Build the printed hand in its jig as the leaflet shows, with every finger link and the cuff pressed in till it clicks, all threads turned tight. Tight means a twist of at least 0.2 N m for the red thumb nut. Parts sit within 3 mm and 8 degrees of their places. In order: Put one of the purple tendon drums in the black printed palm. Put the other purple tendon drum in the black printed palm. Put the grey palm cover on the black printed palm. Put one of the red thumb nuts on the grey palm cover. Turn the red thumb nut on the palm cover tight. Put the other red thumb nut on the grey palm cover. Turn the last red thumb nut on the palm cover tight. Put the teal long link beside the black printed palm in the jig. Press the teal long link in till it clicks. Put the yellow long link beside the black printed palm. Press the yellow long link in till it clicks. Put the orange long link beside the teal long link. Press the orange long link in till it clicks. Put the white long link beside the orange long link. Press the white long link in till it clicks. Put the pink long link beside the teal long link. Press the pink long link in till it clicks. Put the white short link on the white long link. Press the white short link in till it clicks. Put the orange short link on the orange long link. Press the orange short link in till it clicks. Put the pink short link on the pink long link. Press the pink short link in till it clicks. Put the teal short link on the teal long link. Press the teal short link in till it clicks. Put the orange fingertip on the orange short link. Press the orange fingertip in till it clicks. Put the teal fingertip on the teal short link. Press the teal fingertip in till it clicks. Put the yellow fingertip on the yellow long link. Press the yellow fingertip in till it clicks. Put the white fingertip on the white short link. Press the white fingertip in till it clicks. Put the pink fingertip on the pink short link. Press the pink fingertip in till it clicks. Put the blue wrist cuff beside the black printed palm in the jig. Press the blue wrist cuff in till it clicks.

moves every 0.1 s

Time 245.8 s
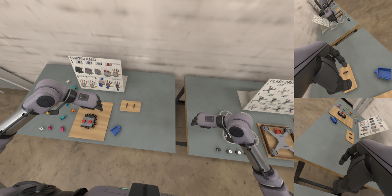C566 R581660274500600500404500529025t515517625i523571626m505544574r489540566l473537560e623616191 L430635294500600500400500503019t515477624i523430625m505457574r489460566l473462559e361588230

Rt500498500i500497500
Rt500502499i499492498m500500499r500500499l500500499
Rt500501500i500499500m500499500r500501500l500501500
Rt500505500i500502500l500501500
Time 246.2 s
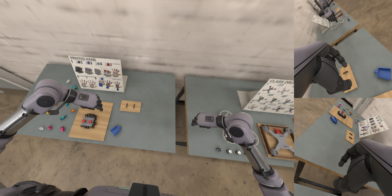C566 R581660274500600500404500529019t515520624i522565625m505544574r489540566l473538559e623616191 L430635294500600500400500503019t515477624i523430625m505457574r489460566l473462559e361588230

Rt500502500i500501500l500500501
Rt499502500i500503500
Rt500502500i500501500m500501500r500499500
hold
Rt500501500
hold
B501500502
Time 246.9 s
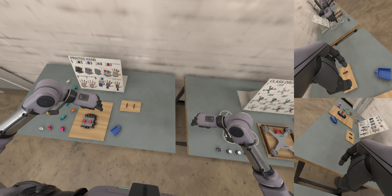C566 R581660274500600500404500529017t515524624i522569625m505544574r489540566l473538560e623616191 L430635294500600500400500503019t515477624i523430625m505457574r489460566l473462559e361588230

B502499506
L500500501 B504499513
B506498519
B508498525
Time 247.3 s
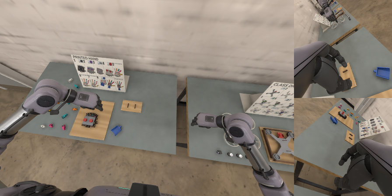C566 R581660274500600500404500529017t515524624i522569625m505544574r489540566l473538560e623616191 L430635294500600500400500503019t515477624i523430625m505457574r489460566l473462559e361589230

B510497531
B512496538
B514495543
B515495548
